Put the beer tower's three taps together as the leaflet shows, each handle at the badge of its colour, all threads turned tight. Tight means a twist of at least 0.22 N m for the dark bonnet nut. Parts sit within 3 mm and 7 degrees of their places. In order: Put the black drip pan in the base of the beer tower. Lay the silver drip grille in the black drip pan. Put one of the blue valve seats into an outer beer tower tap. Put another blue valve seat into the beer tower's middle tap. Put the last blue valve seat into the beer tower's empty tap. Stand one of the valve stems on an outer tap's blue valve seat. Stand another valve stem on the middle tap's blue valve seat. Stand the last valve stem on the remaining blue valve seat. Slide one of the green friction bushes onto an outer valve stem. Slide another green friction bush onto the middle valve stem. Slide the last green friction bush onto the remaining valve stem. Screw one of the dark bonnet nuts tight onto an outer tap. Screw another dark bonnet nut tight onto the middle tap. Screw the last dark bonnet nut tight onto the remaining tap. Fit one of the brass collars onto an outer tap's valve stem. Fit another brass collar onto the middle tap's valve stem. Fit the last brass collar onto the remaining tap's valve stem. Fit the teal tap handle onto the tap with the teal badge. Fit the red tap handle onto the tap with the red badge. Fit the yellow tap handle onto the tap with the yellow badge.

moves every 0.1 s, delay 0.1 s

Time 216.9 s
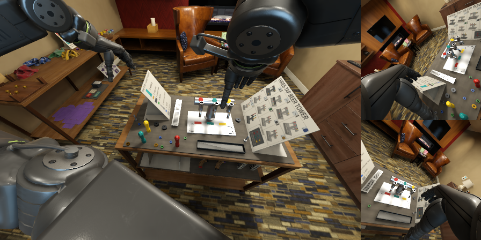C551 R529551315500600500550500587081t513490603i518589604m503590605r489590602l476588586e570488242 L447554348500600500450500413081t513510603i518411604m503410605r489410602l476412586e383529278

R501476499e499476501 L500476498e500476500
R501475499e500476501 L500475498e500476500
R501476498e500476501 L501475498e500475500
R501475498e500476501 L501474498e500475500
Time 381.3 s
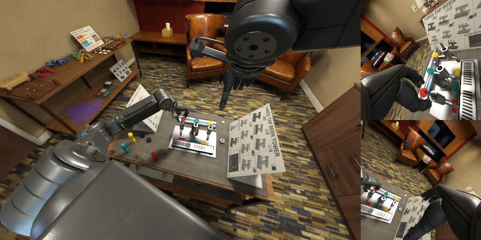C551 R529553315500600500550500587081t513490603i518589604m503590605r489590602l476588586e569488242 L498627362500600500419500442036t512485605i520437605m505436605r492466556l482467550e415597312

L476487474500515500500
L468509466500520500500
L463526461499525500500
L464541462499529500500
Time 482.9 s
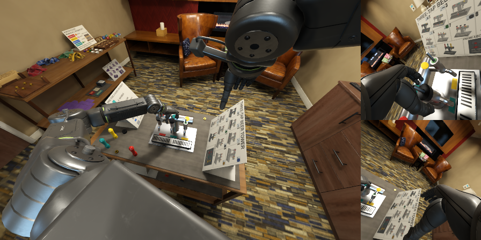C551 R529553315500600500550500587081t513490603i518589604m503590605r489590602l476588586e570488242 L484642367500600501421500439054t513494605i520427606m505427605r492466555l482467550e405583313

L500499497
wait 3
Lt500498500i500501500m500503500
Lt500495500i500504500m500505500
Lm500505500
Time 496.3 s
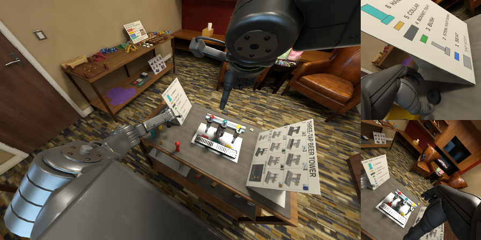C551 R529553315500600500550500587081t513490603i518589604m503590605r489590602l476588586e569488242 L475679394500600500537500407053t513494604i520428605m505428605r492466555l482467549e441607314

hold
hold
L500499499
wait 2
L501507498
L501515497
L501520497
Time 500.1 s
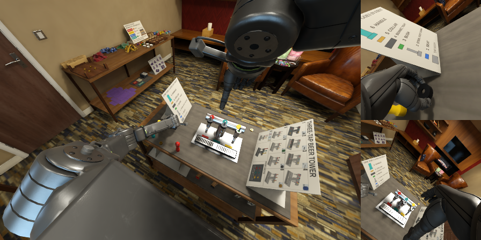C551 R529553315500600500550500587081t513490603i518589604m503590605r489590602l476588586e569488242 L491678381499600501503501400028t513482604i520441605m505442605r492467549l483467544e435608311

L533468462499536500500r500499499l500499499
L528466462499537499500
L523463462499537499500
L517460460499537500500
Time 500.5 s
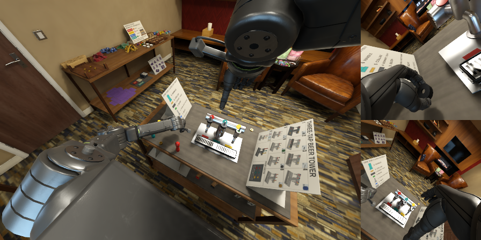C551 R529553315500600500550500587081t513490603i518589604m503590605r489590602l476588586e569488242 L502667367499600501460500409028t513482604i520441605m505442605r492466548l482467543e426603313

L510459457499536500500r499499499l500499500e473469511
L503462454499535500500
L495473452499531500500
L489487453499527500500
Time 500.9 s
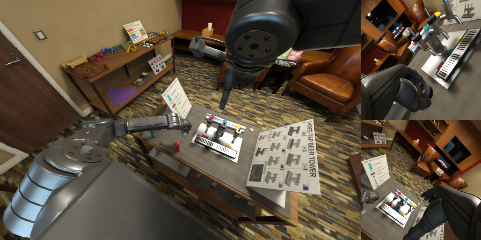C551 R529553315500600500550500587081t513490603i518589604m503590605r489590602l476588586e569488242 L505654352499600501424500435028t513482604i520441605m505442605r491465548l482466543e416593315

L486500460498521500500
L487508470499515499500
L492509482499508499500
hold
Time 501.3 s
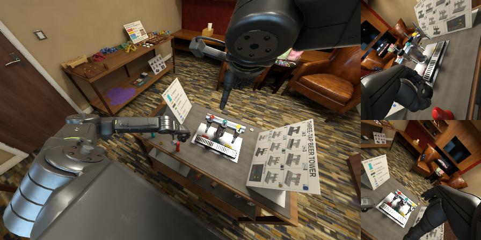C551 R529553315500600500550500587081t513490603i518589604m503590605r489590602l476588586e570488242 L501654339500600501411500455028t513482604i520441605m505442605r491465548l482466543e410589313

L499501497499501500500
hold
hold
B500499499
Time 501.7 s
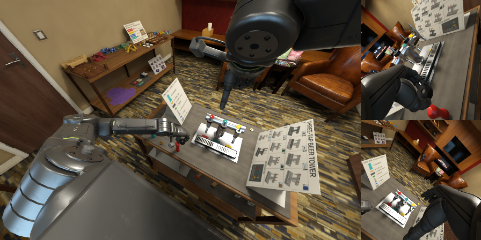C551 R529553315500600500550500587081t513490603i518589604m503590605r489590602l476588586e570488242 L500654338500600500410500456028t513482604i520441605m505442605r491465548l482466543e409588313

B504492491
L501499498 B510480477
B516466462
B519455451
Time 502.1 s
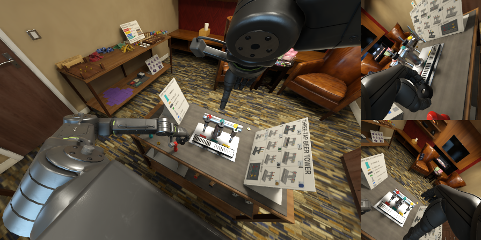C551 R530552315501600500550500587081t513490603i518589604m503590605r489590602l476588586e578489240 L502654338501600500410501456028t513482604i520441605m505442605r491465548l482466543e418589314

B522450445
B522450445
B520455451
B515465461
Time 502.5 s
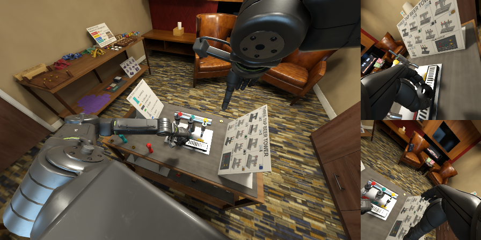C551 R529553315499600499550501587081t513490603i518589604m503590605r489590602l476588586e570488240 L499654338499600500410499456028t513482604i520441605m505442605r491465548l482466543e410588314

B510478476
B504492491
hold
hold
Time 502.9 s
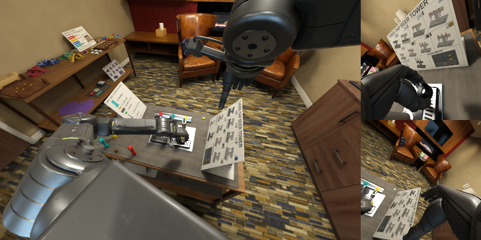C550 R528552315499600500550500587081t513490603i518589604m503590605r489590602l476588586e567488243 L499654338499600500410499456028t513482604i520441605m505442605r491465548l482466543e406588314

hold
hold
hold
hold
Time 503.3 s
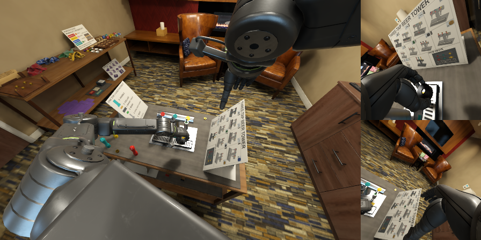C551 R529553315500600500550500587081t513490603i518589604m503590605r489590602l476588586e570488242 L500654338500600500410500456028t513482604i520441605m505442605r491465548l482466543e410588313

hold
hold
hold
hold
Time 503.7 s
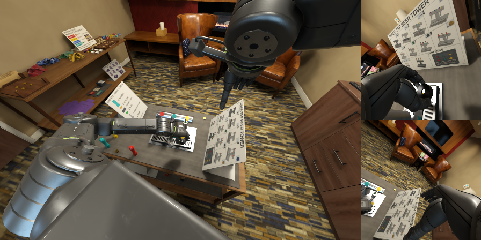C551 R529553315500600500550500587081t513490603i518589604m503590605r489590602l476588586e570488242 L500654338500600500410500456028t513482604i520441605m505442605r491465548l482466543e409588313

hold
L502488500500499500500
L502476503500498500500
L502462511500496500500
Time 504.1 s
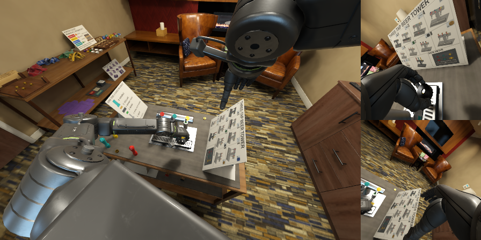C551 R529553315500600500550500587081t513490603i518589604m503590605r489590602l476588586e569488242 L500652339500600499410500456028t513482604i520441605m505442605r491465548l482466543e409587314

L504453519500494500500
L506448527500492500500
L508448534500491500500
L510452539501491500500
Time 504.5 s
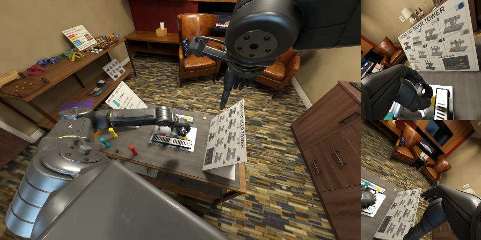C551 R529553315500600500550500587081t513490603i518589604m503590605r489590602l476588586e570488242 L502636346500600500414500449028t513482604i520441605m505442605r491465548l482466543e410582318

L510459541501492500500
L509474535501494500500
L506490526500496500500
L504506514
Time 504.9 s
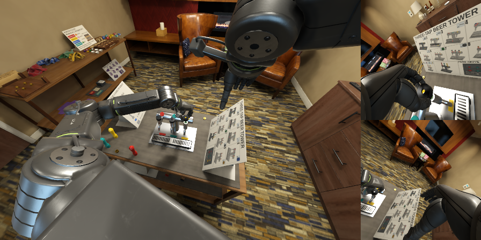C551 R529553315500600500550500587081t513490603i518589604m503590605r489590602l476588586e569488242 L505623360500600500419500441028t513482604i520441605m505442605r491465548l482466543e416581322

L501515505
L500513500501499500500
L500507498
hold
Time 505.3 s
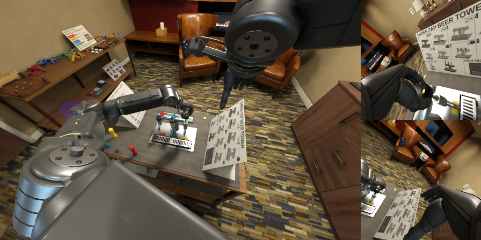C551 R529553315500600500550500587081t513490603i518589604m503590605r489590602l476588586e570488242 L505628363500600500420500440028t513482604i520441605m505442605r491465548l482466543e417583322

hold
hold
hold
L500499500
L499500500
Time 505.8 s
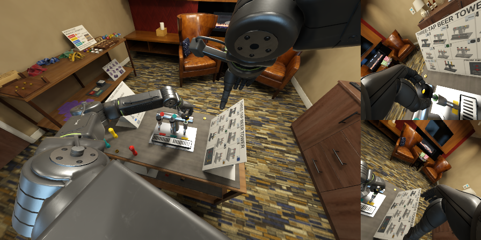C551 R529553315500600500550500587081t513490603i518589604m503590605r489590602l476588586e570488242 L505628363500600500420500440028t513482604i520441605m505442605r491465548l482466543e417583322

L500502500
L500504499
L500506499
L500506498
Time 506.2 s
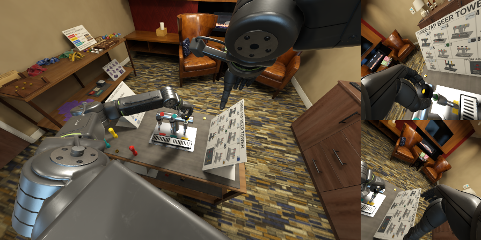C551 R529553315500600500550500587081t513490603i518589604m503590605r489590602l476588586e570488242 L505630364500600500420500440028t513482604i520441605m505442605r491465548l482466543e417583322

L501506498
L501506498
L500506498
L500506498
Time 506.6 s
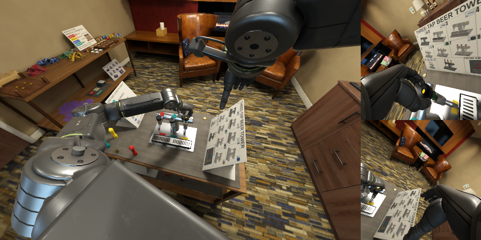C551 R529553315500600500550500587081t513490603i518589604m503590605r489590602l476588586e570488242 L505632364500600500420500440028t513482604i520441605m505442605r491465548l482466543e417584321

L500506498
L501506499
L500506499
L500506499
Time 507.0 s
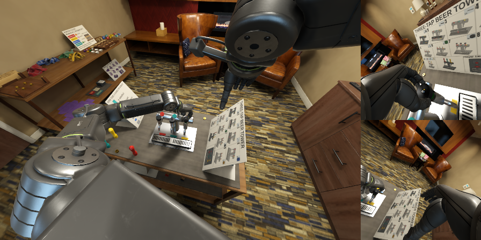C551 R529553315500600500550500587081t513490603i518589604m503590605r489590602l476588586e570488242 L505635364500600500420500440028t513482604i520441605m505442605r491465548l482466543e418585321

L500506498
L500505498
L500505498
L501505498
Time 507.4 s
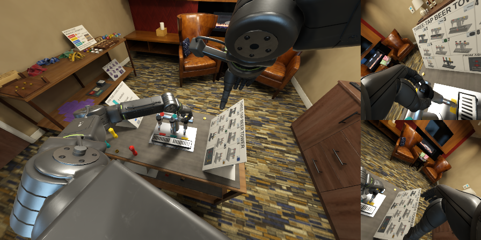C551 R529553315500600500550500587081t513490603i518589604m503590605r489590602l476588586e570488242 L505637364500600500420500440028t513482604i520441605m505442605r491465548l482466543e418586320

L501506498
L501506499
L500506499
L500505499
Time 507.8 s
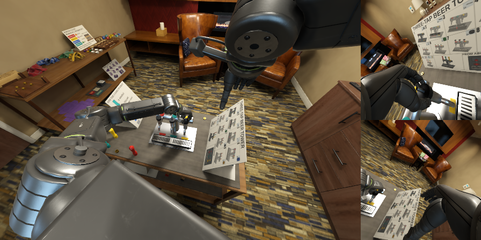C551 R529553315500600500550500587081t513490603i518589604m503590605r489590602l476588586e570488242 L505640364500600500420500440028t513482604i520441605m505442605r491465548l482466543e418587320

L500504498
L501498498
L501495499
L501495499
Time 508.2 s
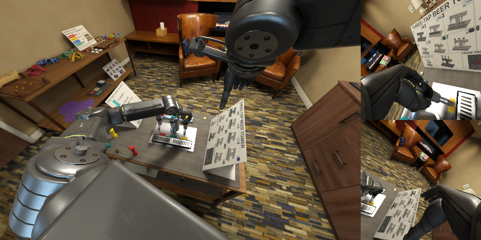C551 R529553315500600500550500587081t513490603i518589604m503590605r489590602l476588586e570488242 L505640364500600500420500440028t513482604i520441605m505442605r491465548l482466543e418587320

hold
hold
hold
L500500498
